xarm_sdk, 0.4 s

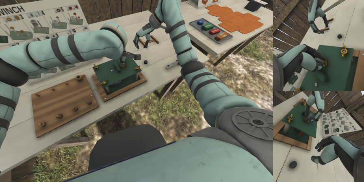R 583 -193 116, 0 0 -100, 18 98 0, 24, tips 13 22 104, 20 59 105, 6 59 105. L 487 -66 114, 0 0 -100, -97 25 0, 8, tips 13 -29 103, 20 -51 105, 4 -49 104. Base. Camera 154 -22 456, 43 -17 -89, -28 -96 5
right.set_servo_cartesian([583.0, -193.5, 115.7, -179.9, -0.1, 169.6])
right.set_gripper_position(255)
right.move_thumb(12.9, 22.1, 104.0)
right.move_index(19.6, 58.9, 105.2)
right.move_middle(5.6, 58.8, 105.2)
left.set_servo_cartesian([487.3, -65.6, 114.0, 179.8, -0.3, -104.7])
left.set_gripper_position(87)
left.move_thumb(12.7, -29.3, 103.4)
left.move_index(20.2, -51.1, 104.6)
left.move_middle(4.5, -49.2, 103.8)
base.move(0.0, 0.0, 0.0)

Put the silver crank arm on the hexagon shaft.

right.set_servo_cartesian([560.3, -252.8, 115.3, -180.1, 0.0, 152.4])
right.set_gripper_position(286)
right.move_thumb(12.9, 19.4, 104.1)
right.move_index(19.8, 59.5, 105.3)
right.move_middle(5.6, 59.4, 105.4)
left.set_servo_cartesian([485.9, -65.2, 150.8, 179.9, -0.2, -105.0])
left.set_gripper_position(388)
left.move_thumb(12.7, -14.7, 104.4)
left.move_index(20.3, -65.1, 105.6)
left.move_middle(5.0, -64.7, 104.8)
base.move(-0.1, 0.0, 0.0)
